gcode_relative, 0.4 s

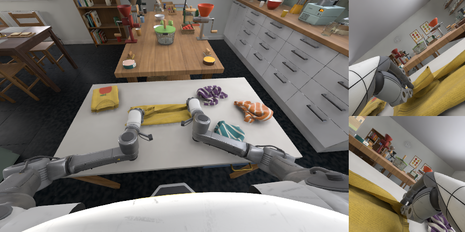R 635 -147 836, 59 0 -81, 81 0 59, 0, tips 18 47 133, 25 62 136, 6 59 135, -11 55 132. L 563 151 857, 62 0 -79, -79 0 -62, 0, tips 18 -49 132, 25 -62 136, 6 -55 134, -11 -54 131. Base. Camera 128 -6 1412, 60 -5 -80, -9 -100 0

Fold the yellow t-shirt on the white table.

T1 G91 G1 X-2.3 Y0.0 Z-2.3 A0.1 B4.6 C0.0 S0.0
T1 M100 (ring) 0.0 -1.0 0.0
T2 G91 G1 X-1.1 Y0.7 Z-8.0 A0.3 B7.1 C0.1 S0.0
